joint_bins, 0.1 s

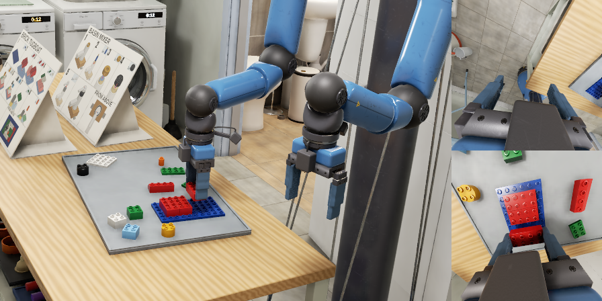R joints -9 1 90 0 -91 32, 437 -160 70, 0 0 -100, -40 -92 0, 63. L joints 2 12 101 0 -113 -2, 496 230 207, 0 0 -100, 0 -100 0, 94. Torso joints 845. Base. Camera 1514 974 808, -67 -65 -38, -71 70 7

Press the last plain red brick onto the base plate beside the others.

128 128 126 128 129 128 140 128 128 128 128 128 128 255 128 128 128 128
